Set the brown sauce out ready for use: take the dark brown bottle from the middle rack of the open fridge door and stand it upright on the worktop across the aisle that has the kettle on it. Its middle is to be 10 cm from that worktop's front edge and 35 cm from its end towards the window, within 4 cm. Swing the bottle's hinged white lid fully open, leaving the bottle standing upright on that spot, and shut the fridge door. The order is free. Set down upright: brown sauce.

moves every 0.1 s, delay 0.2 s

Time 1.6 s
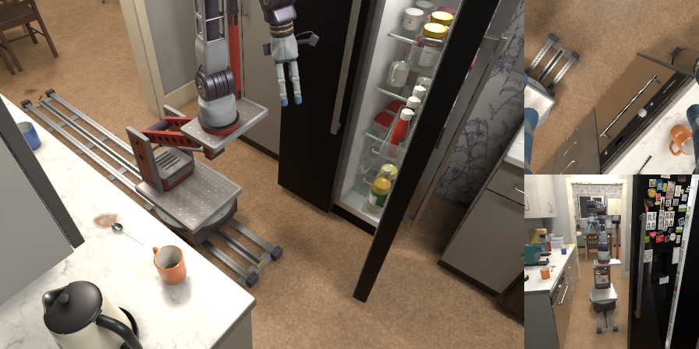C545 R518642475516598486503485401126t518426647i518574647m482574647r482426647e457591563

hold
R509505510498500496500t500504500i500496500m500496500r500504500
R522512525495499491500t500507500i500493500m500493500r500507500
R529516534494499487500t500510500i500490500m500490500r500510500
R532518535495499486500t500510500i500490500m500490500r500510500
R533518536495500485500t500509500i500490500m500490500r500510500
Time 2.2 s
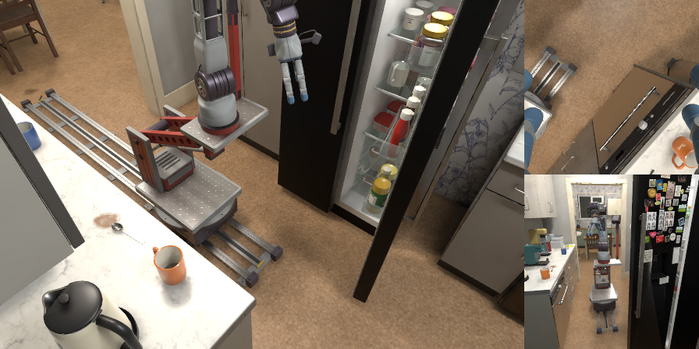C545 R526647484527594480502479402117t518433647i518566647m482566647r482434647e452590570

R533518535496500484500t500506500i500490500m500490500r500510500
R533518535497500484500t500505500i500489500m500489500r500511500
R534519534498501484500t500505500i500489500m500489500r500511500
R535519533499501483500t500507500i500489500m500489500r500511500
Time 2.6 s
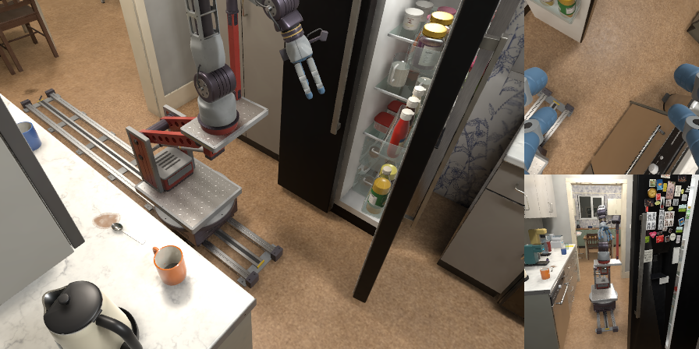C545 R541654499547585475497473404094t518443647i518554647m482554647r482446647e444591578

R536520532500501483500t500508500i500490500m500490500r500510500
R536520531501502484500t500508500i500496500m500496500r500504500
R536519530502502484500t500508500i500496500m500496500r500504500
R537519528502503484500t500499500i500499500m500499500r500501500
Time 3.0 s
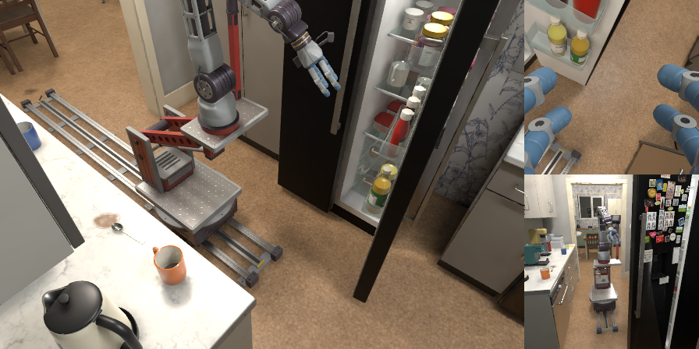C545 R557662512565571472488474404074t518452647i518542647m482542647r482458647e440591577

R536520527502504485500t500506500i500484498m500484498r500516498
R536519527503504486500t500500499i500499500m500499500r500501500
R536517525503504486500t500504500
R537517523502505486500t500502499
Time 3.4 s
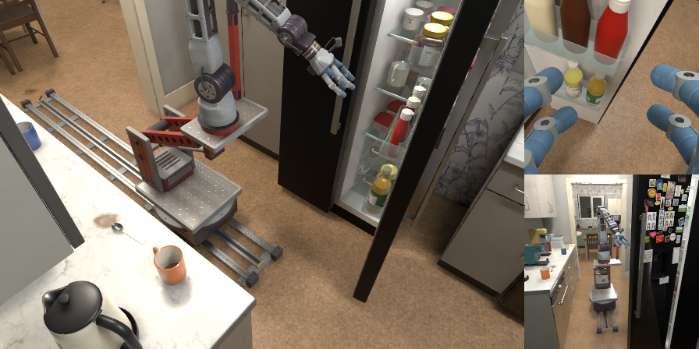C545 R575671525578555470476482404062t518457647i518535647m482535647r482465647e448590571

R536517522501506487500t500503500i500503500m500503500r500497500
R535517520501506487500
R533516517501506486500
R533516514500507486500
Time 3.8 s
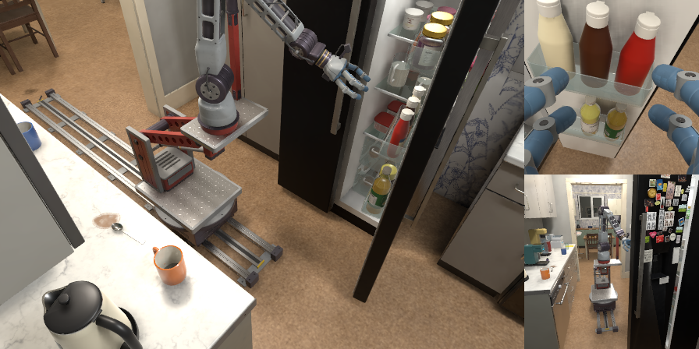C545 R589677532584541465466489407064t518460646i518540647m482540647r482460647e466591567

R533516512499507486500
R533516510498507485500
R531515509497508484500
R522511506498506488500
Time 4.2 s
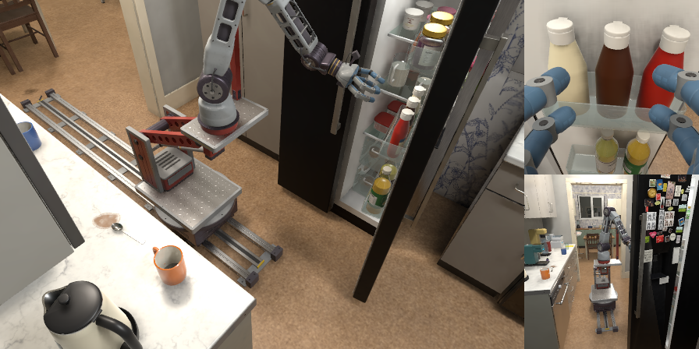C545 R605684538586520454453498412064t518460647i518540647m482540647r482460647e490597567

R509505503499503494500
hold
hold
hold
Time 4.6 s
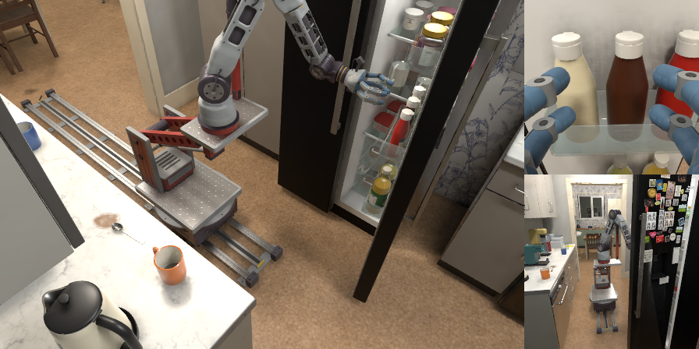C545 R609686539586512450449500414064t518460647i518540647m482540647r482460647e502602569

hold
R510503485499499499500
R521505471499499498500
R525507468499499498500
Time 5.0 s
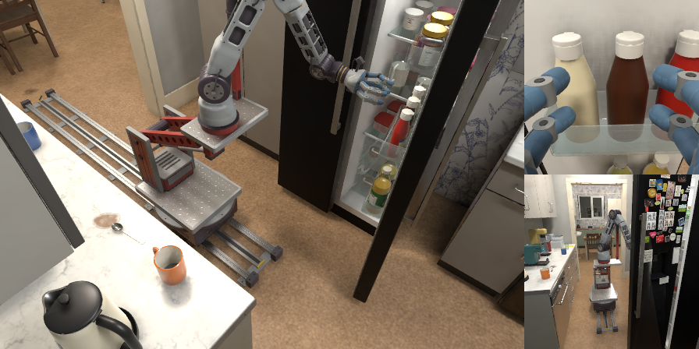C545 R611686537586511450450500414064t518460647i518540647m482540647r482460647e503603568

R524505474
R525506479
R524504485
R520502489
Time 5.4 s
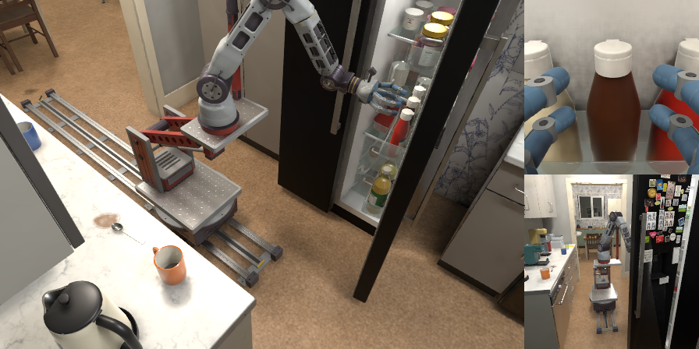C545 R623689524586509451450500413064t518460647i518540647m482540647r482460647e512608562

R514501492
R507500495
R502500498
hold
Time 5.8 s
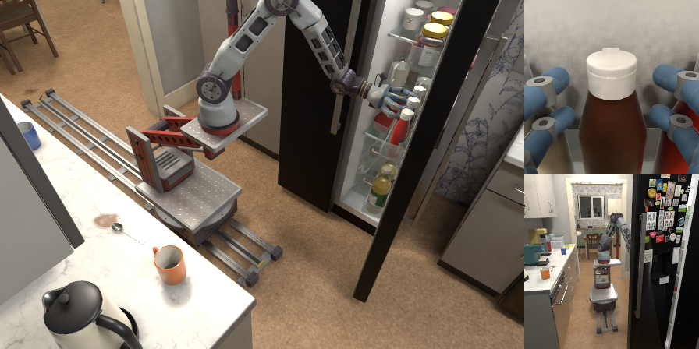C545 R628690521587509451451500413064t518460647i518540647m482540647r482460647e516611560

hold
Rt500502500i500498500m500498500r500502500
Rt500505500i500495500m500495500r500505500
Rt500505500
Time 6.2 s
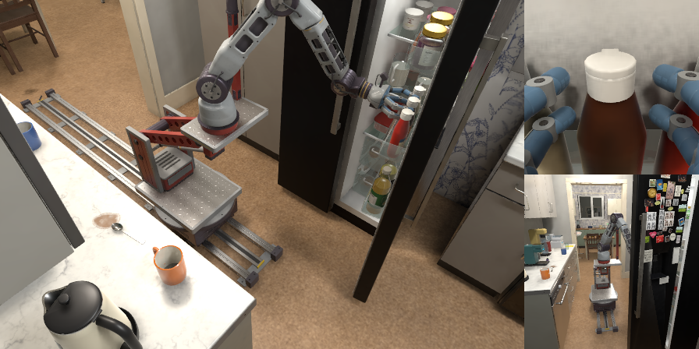C545 R629690521587509451451500413062t518461647i518539647m482539647r482461647e516611559

Rt500505500i500495500m500495500r500505500
Rt500505500i500495500m500495500r500505500
Rt500505500i500495500m500495500r500505500
Rt500505500i500494500m500494500r500500499
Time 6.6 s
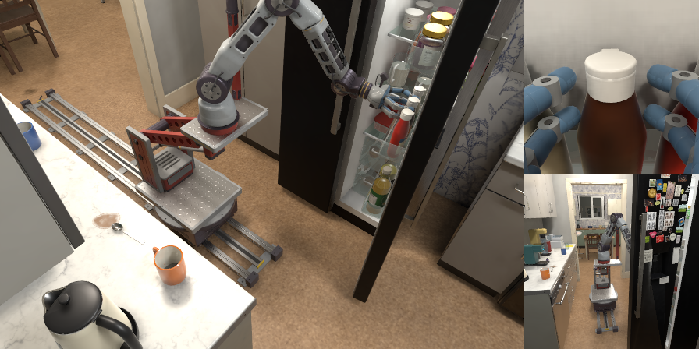C545 R629690521587509451451500413051t518467647i518534647m482534647r482465647e516611559

Rt500505500i500494500m500500499
Rt500505500i500494500
Rt500505500i500494500
Rt500505500i500494499r500500501
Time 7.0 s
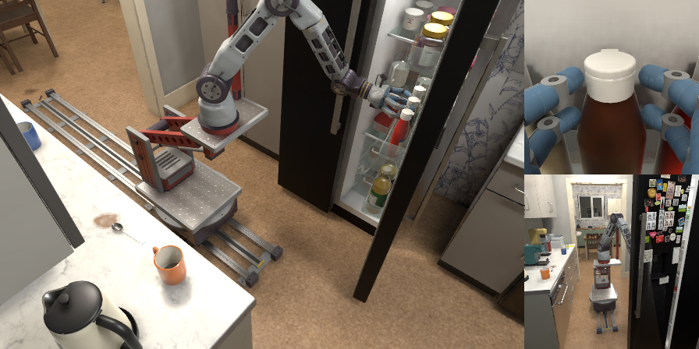C545 R629690521587509451451500413038t518473647i518527647m482533647r482465646e516611559

Rt500505500i500494499
Rt500501500i500498500
Rt500512496i500482494m500482496r500519496
Rt500524489i500465484m500464488r500537487
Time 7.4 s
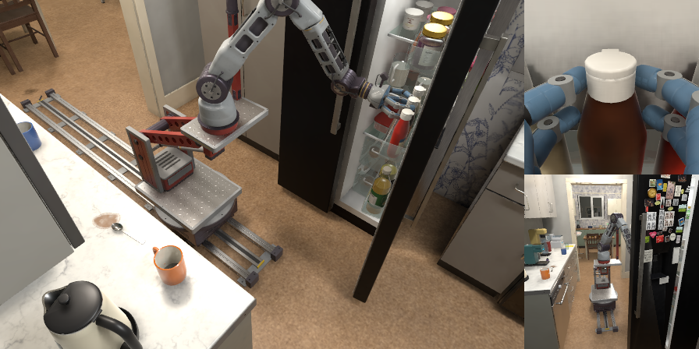C545 R629690521587509451451500413031t518476647i518524647m482534646r482465647e516611559

Rt500533482i500455472m500453478r500547477
Ri500456473r500546478
Rt500531484
R500499500r500544480
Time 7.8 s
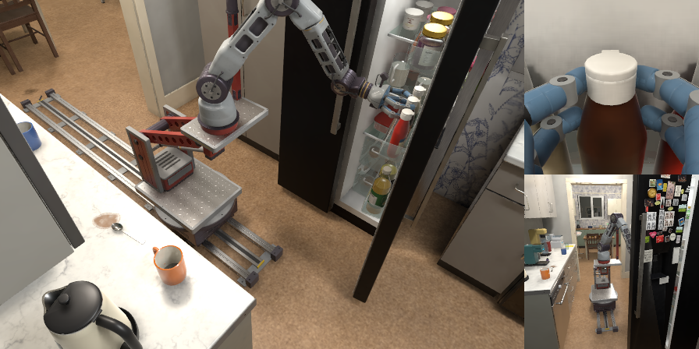C545 R629689521587509451451500413026t518479645i518521646m482531646r482469646e516611560

R500494500
R500485500t500528486i500459477m500458481r500541483
R500472501t500523490i500466483m500465487r500534488
R499463501t500526488i500462480m500460484r500538485
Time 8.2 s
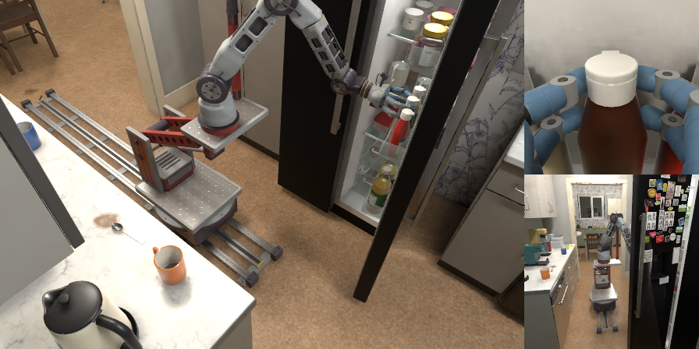C545 R629687521587509451451500413026t518479645i518521646m482531646r482469646e514610560

R498459501t500529486i500458476m500456480r500542482
R496460502t500530484i500456474m500454478r500544480
R490464506
R482470510
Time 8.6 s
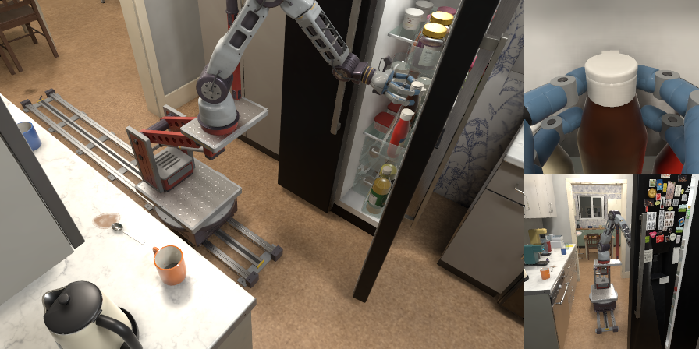C545 R628671521587509451451500413026t518479645i518521646m482531646r482469646e503603562

R474482515t500530485
R468492519
R465497520
R465499519
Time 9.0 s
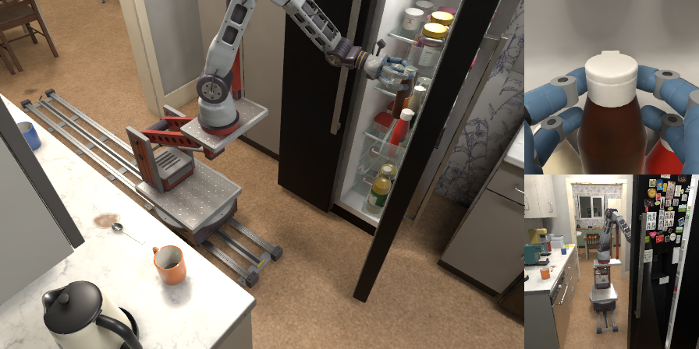C545 R615662529587509451451500413026t518480645i518521646m482531646r482469646e490597565

R466499519
R468499518
R480499511
hold
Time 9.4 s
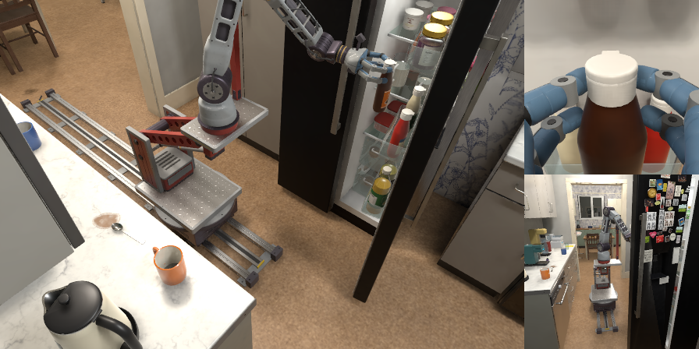C545 R602662536587509451451500413026t518480645i518521646m482531646r482469646e478593568

hold
hold
R489499481500504500500
R478500461500507500500
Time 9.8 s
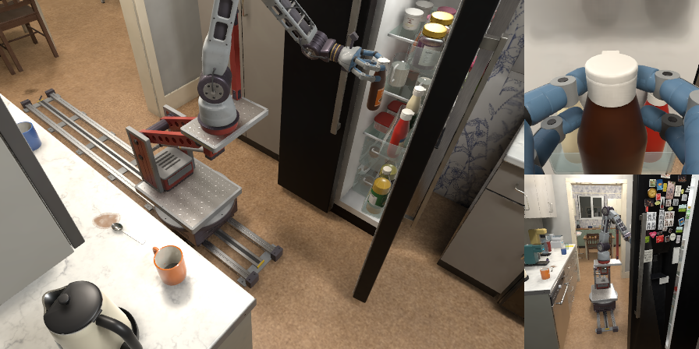C545 R600662537587509451451500413026t518480645i518521646m482531646r482469646e477593568

R473500453500508499500
R474500454499509500500
R473500454499509500500
R473500454500509500500
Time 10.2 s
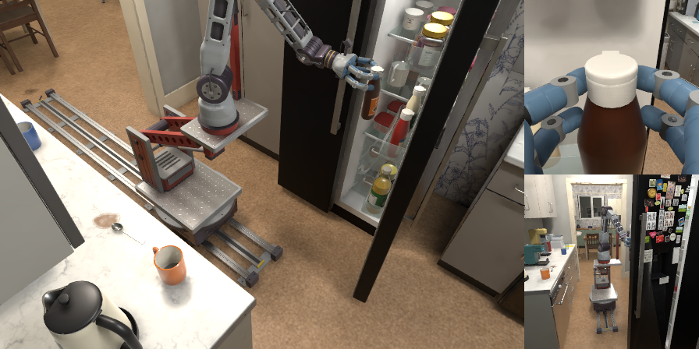C545 R590662518580509441441500419025t518480645i518521646m482531646r482469646e472592566

R472501455500509500500
R471500456500510500500
R470500456500510500500
R469501457500509500500
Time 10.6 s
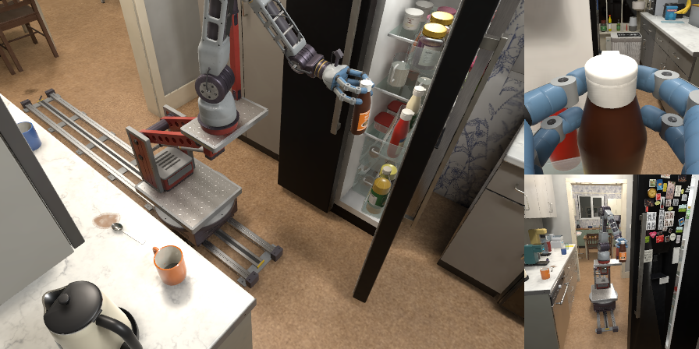C545 R577663498572509431431500428025t518480645i518521646m482531646r482469646e469591563

R468501458500509500500
R466501459500510500500
R465501461500510500500
R464502462500509500500
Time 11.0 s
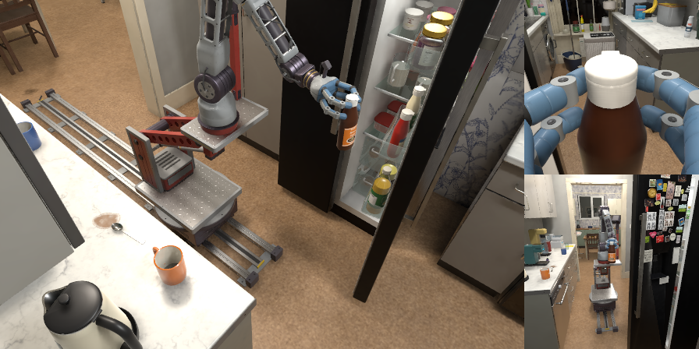C545 R561664477561509421421500439025t518480645i518521646m482531646r482469646e466591561

R462502463500509500500
R461502464500510500500
R461502466500510500500
R460503466500509500500
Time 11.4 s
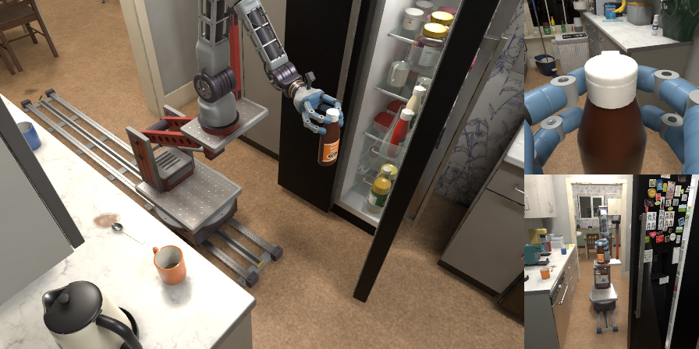C545 R546665463551509414414500449025t518480645i518521646m482531646r482469646e464591559

R458503467500509500500
R458503468500510500500
R457502470500510500500
R456502471500509500500
